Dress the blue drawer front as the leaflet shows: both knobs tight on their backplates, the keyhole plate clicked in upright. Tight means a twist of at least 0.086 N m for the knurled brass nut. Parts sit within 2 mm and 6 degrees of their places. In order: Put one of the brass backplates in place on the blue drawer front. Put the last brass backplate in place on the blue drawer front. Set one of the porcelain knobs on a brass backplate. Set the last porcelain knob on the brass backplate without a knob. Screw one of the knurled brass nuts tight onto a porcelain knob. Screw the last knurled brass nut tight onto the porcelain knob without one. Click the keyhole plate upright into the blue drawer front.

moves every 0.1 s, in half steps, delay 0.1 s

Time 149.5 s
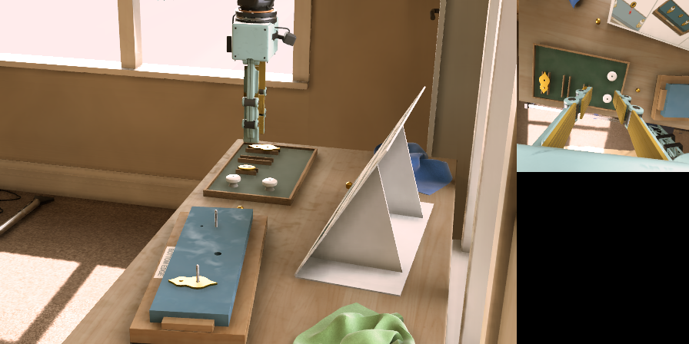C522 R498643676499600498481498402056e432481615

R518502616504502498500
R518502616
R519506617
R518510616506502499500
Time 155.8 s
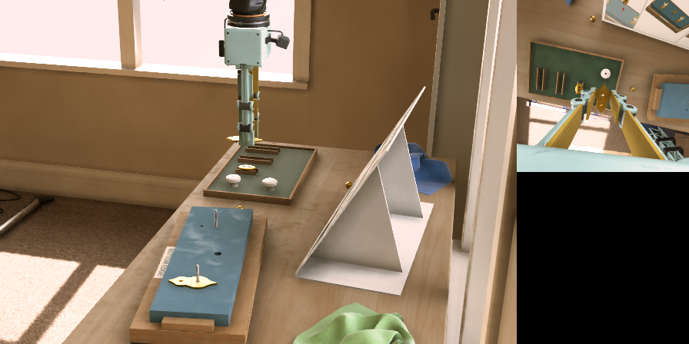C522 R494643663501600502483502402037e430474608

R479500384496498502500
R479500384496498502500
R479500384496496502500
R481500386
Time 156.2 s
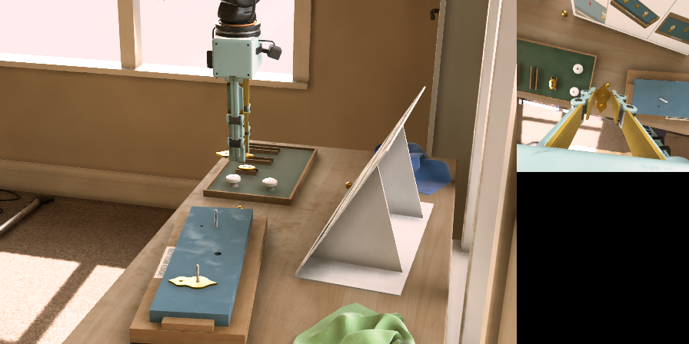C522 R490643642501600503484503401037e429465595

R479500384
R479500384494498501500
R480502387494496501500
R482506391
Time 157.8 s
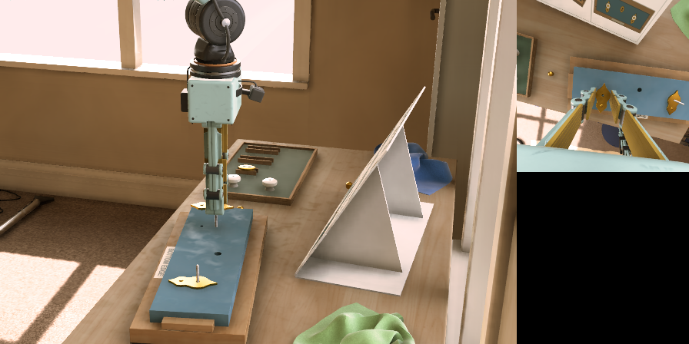C522 R480651594500600500490500400037e434460573

R499510502
R500508500
R500504500
R500502500
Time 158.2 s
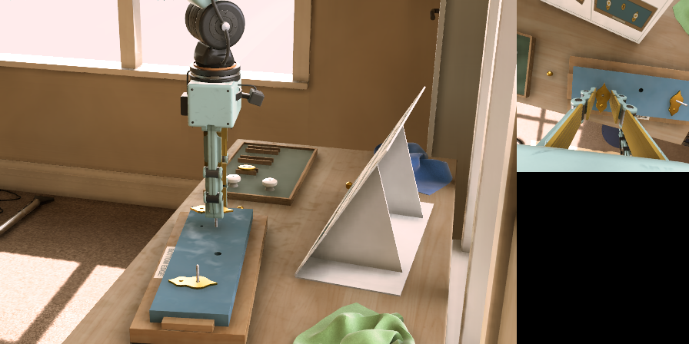C522 R480653594500600500490500400037e435461574

hold
hold
R500514500
R500526500
R502532501
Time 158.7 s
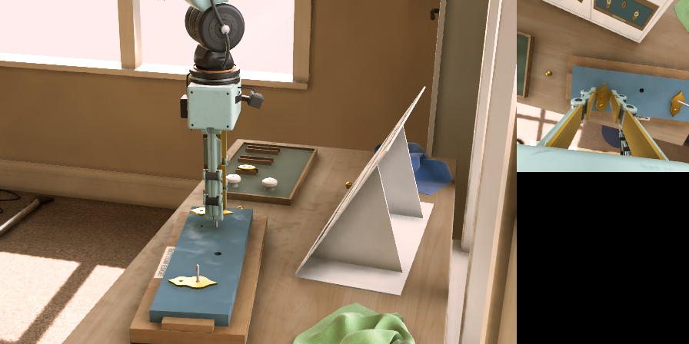C522 R480655594500600500490500400037e436462574

R500524500
R500520500
R500514500
R500506500
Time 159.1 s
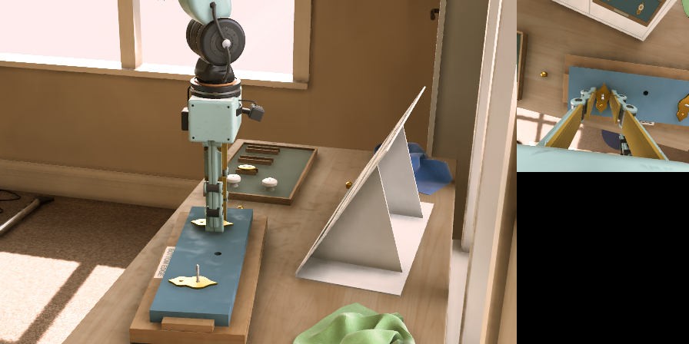C522 R480660594500600500490500400037e440466576

hold
hold
R500502500500500500514
R500502500500500500513
hold
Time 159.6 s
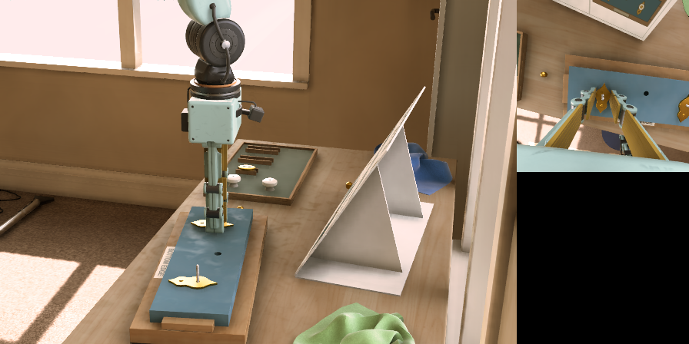C522 R480660594500600500490500400037e441466576

hold
hold
hold
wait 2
R498488499500500500506
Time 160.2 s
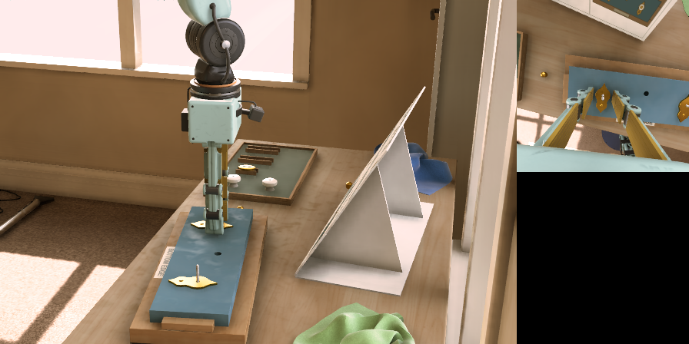C522 R480660594500600500490500400050e441466576

R500468500
R503438507
R509422521
R519432553
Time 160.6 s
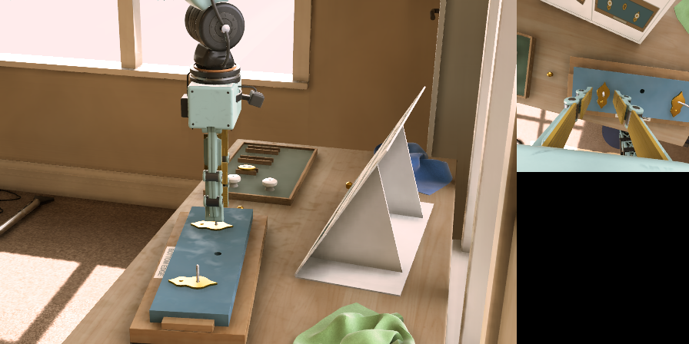C522 R481651595500600500490500400056e436462575

R530454585
R538480606
R538494608
R540500610
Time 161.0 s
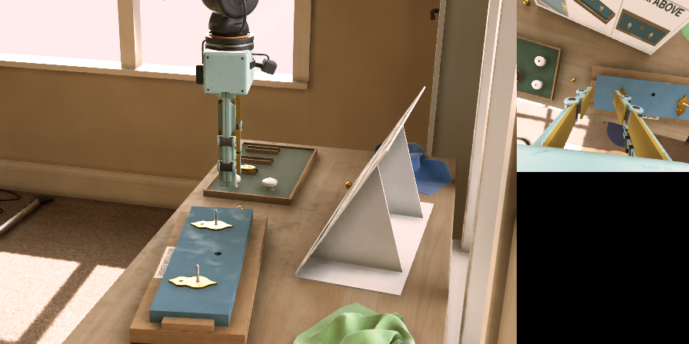C522 R487643613500600499490499400056e430459580

R540502610
R540502610
R540504610
R540504610
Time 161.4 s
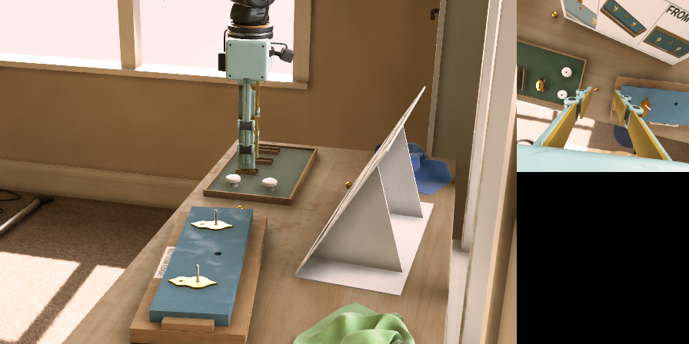C522 R496643636499600498490498401056e433467593

R540506610
R538520606
R533536595
R525562565
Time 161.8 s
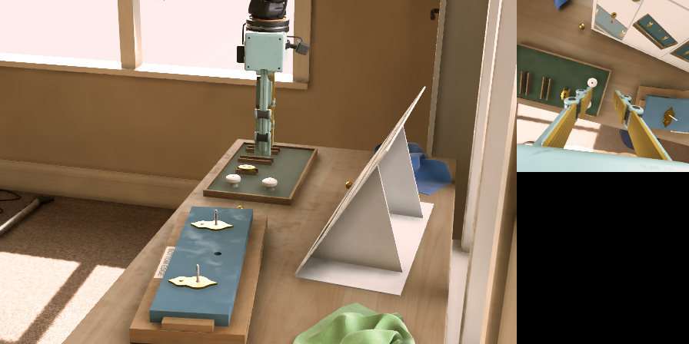C522 R504645658499600498490498400056e436478605

R512578531
R505570511
R500548503
R500522500
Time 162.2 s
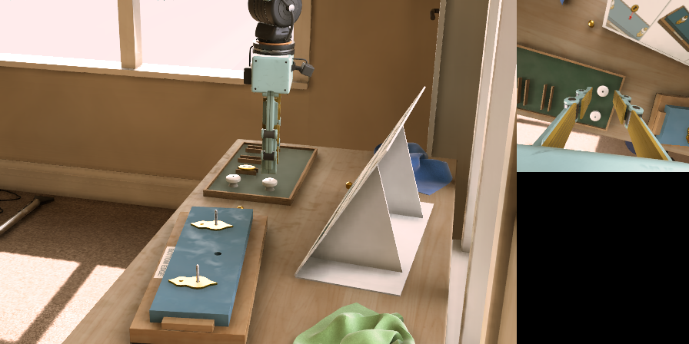C522 R507659665499600499490499400056e442490613

R500508500504500498500
hold
hold
hold
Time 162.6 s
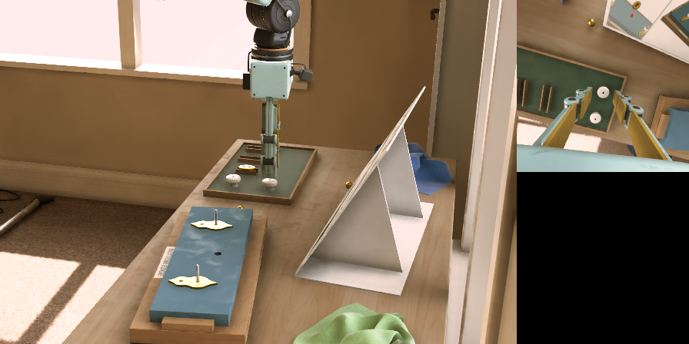C522 R507660665500600500490500400056e442491613

hold
R498502499
hold
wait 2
R500508500
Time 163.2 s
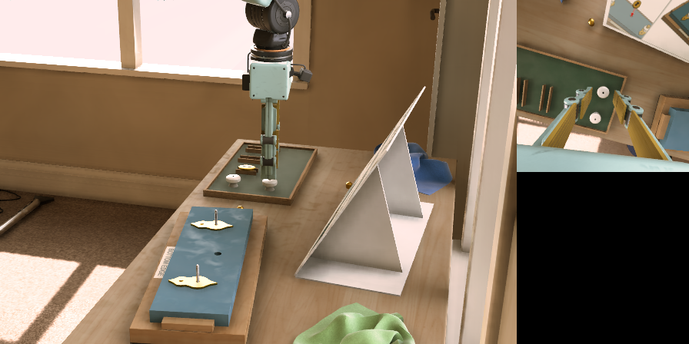C522 R506661664500600501490501400056e442491613

R500514500
R501524498
R500526497
R500524500
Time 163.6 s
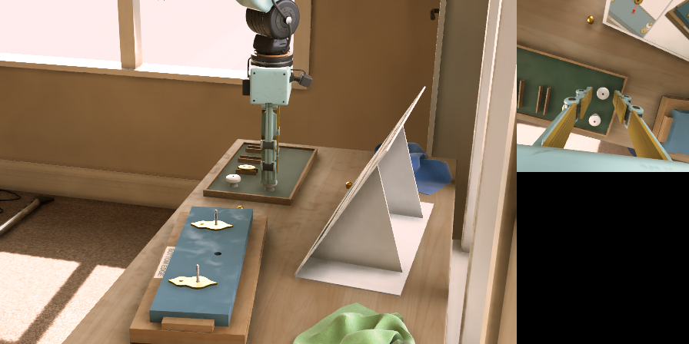C522 R506664664500600500490500400056e443492614

R500516500
R500508500
hold
hold
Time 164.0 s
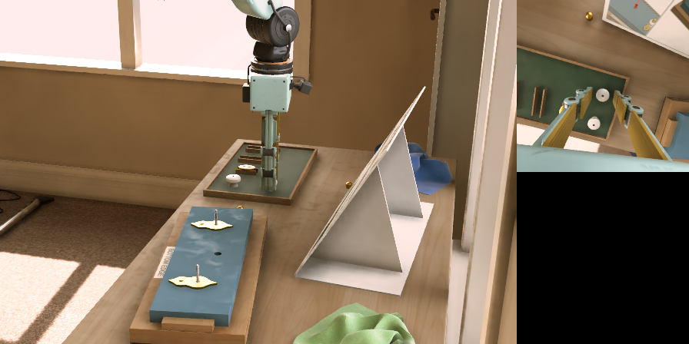C522 R506667664500600501490501400056e445495615

R500500500500500500460
R500500500500500500460
R500500500500500500460
R500500500500500500460
R500500500500500500467
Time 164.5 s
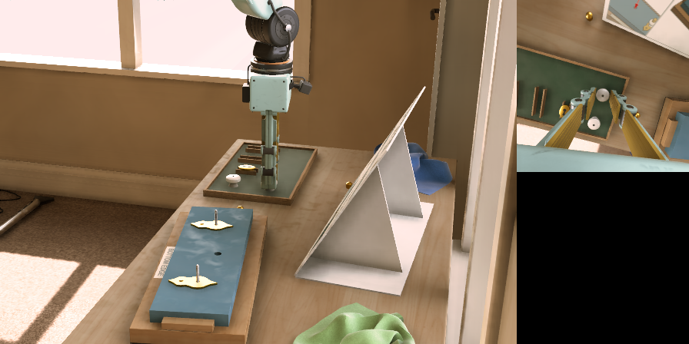C522 R506667664500600501490501400033e445495615

hold
hold
hold
R500482500
R500466500
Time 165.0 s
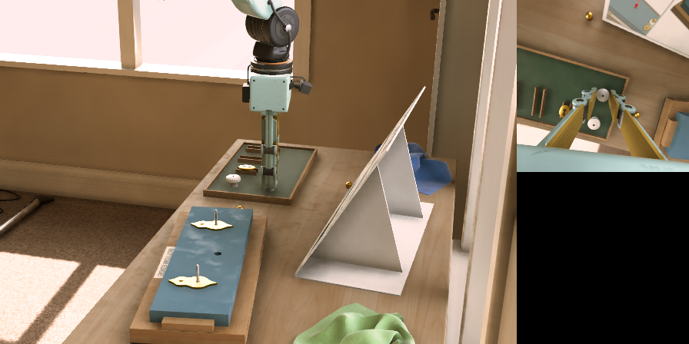C522 R506667664500600501490501400032e445495615

R500456500
R500462500
R500476500
hold
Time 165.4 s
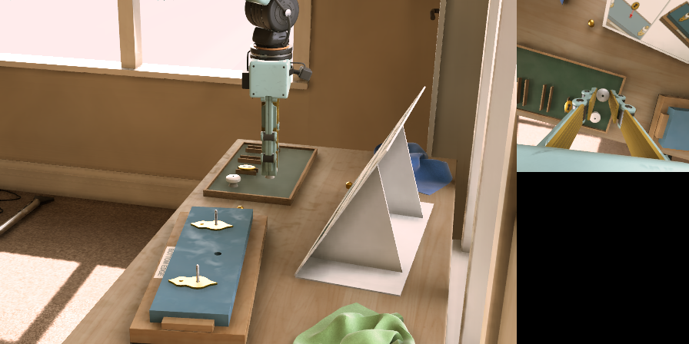C522 R506659664500600501490501400032e442490613

hold
hold
R500482500
R500464497
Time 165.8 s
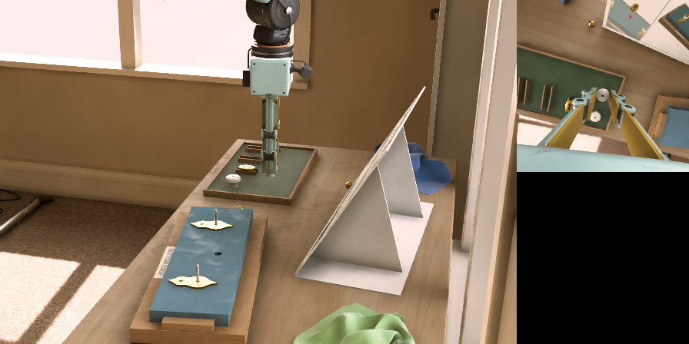C522 R506658664500600501490501400032e442489613

R496438482
R491430461
R482442428
R477468402
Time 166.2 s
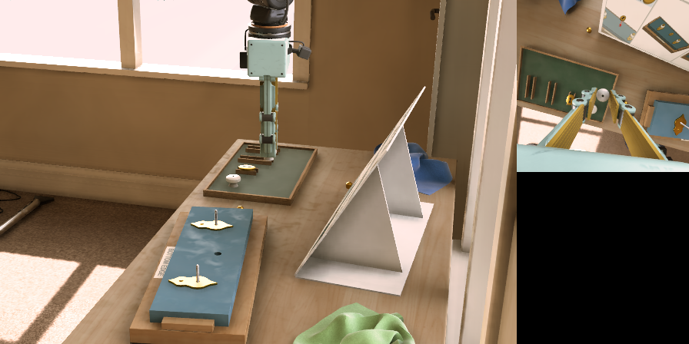C522 R505646659501600501491501400032e437481608

R474488388
R472496384
R472500384
R474500385
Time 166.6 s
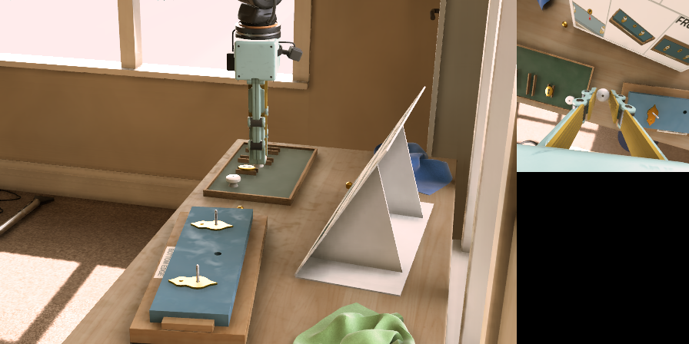C522 R500643638501600502490503400032e434469594

R474500385
R474500385
R472502384
R472500384
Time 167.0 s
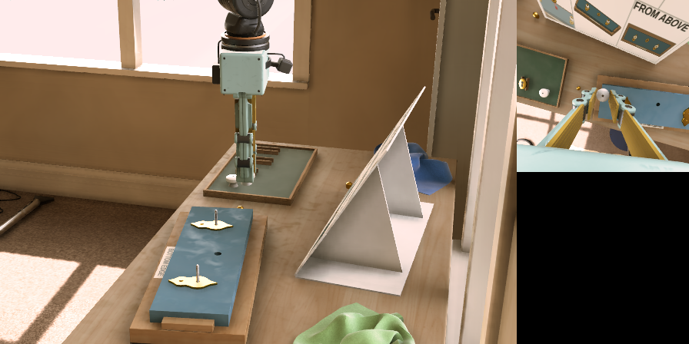C522 R493643611501600502490503400032e433462581

R474500385
R474500385
R472500384
R474502385
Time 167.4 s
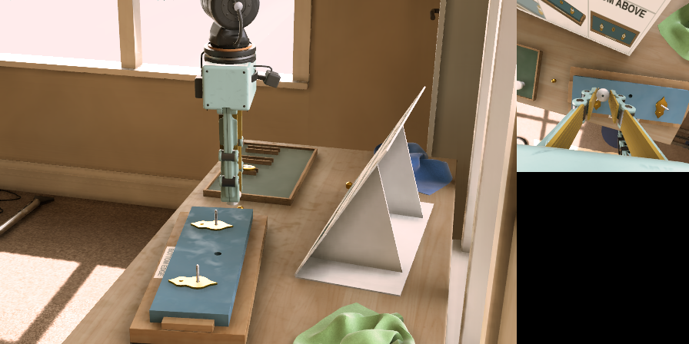C522 R487643586501600503490503400032e432456566

R474500385
R472500384
R472502384
R474502385
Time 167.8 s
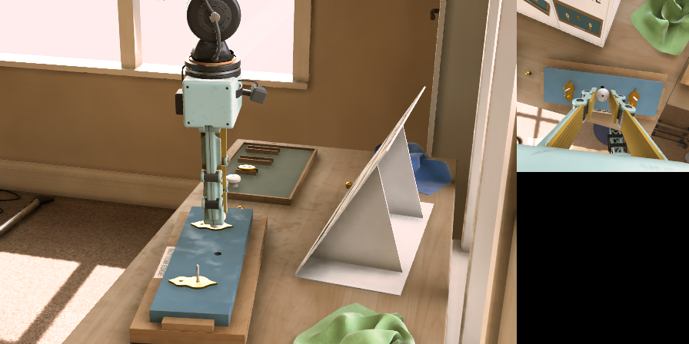C522 R481643562501600503490503400032e431452552

R477506395
R479510409
R487520439
R494526471
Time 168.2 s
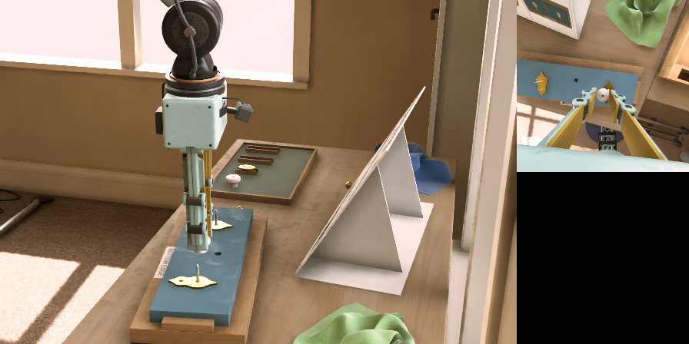C522 R476644541501600503490503401032e431450537

R499520492
hold
hold
hold
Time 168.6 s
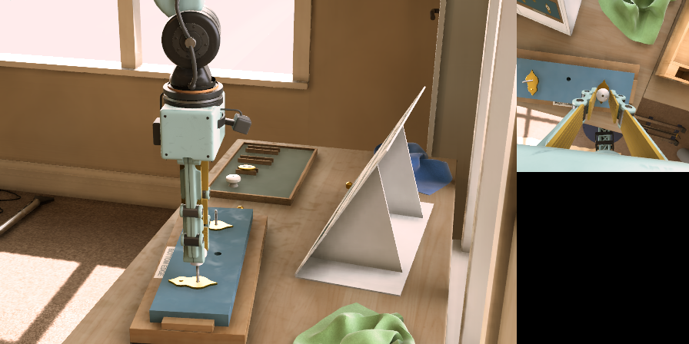C522 R475647539500600501490501400032e434452536

R503504500
R503508500
R503510500
R500508500
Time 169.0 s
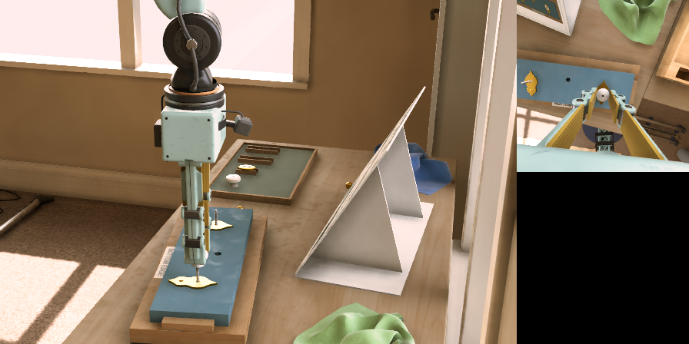C522 R476648539500600501490501400032e435453536

R500506500
hold
hold
hold
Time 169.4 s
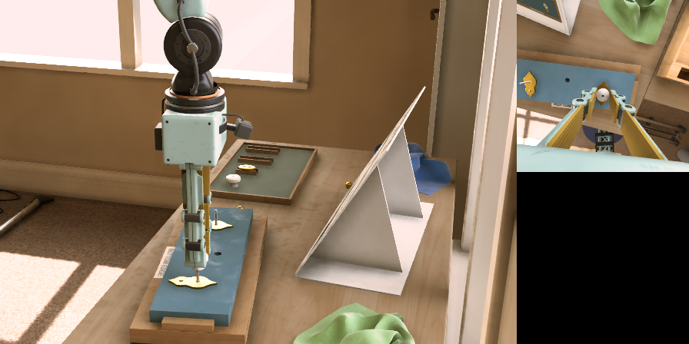C522 R476649539500600501490501400032e436454536

R500510500
R500520500
R500526500
R500524500
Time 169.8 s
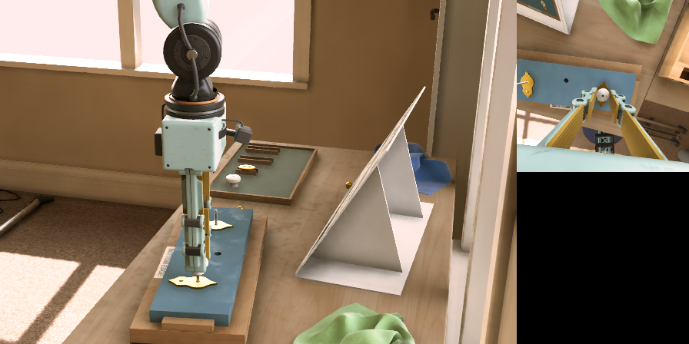C522 R476652539500600501490501400032e438455536

R500520500
R500518500
hold
R500502500
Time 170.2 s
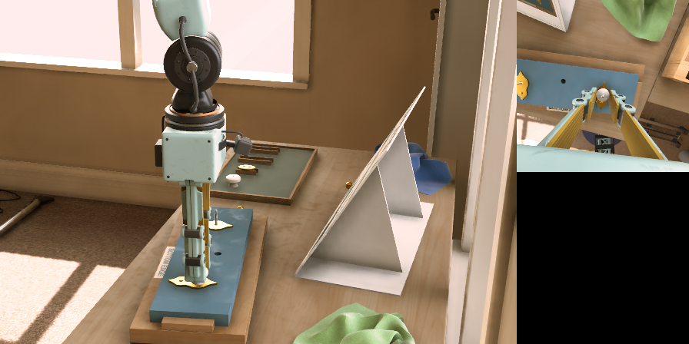C522 R475656539500600501490501400032e442459537

hold
hold
R500502500500500500514
hold
hold
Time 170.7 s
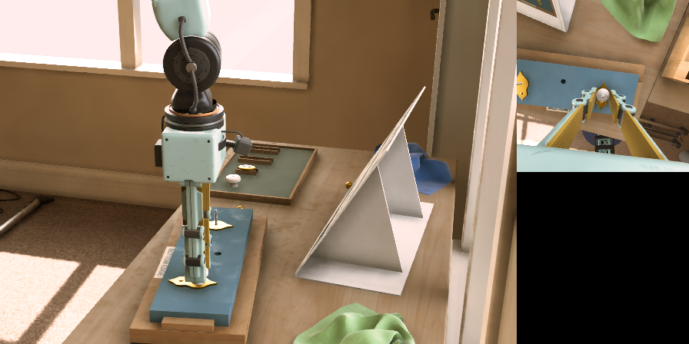C522 R476656539500600501490501400039e442459537

hold
hold
hold
R500484500500500500509
R500466503
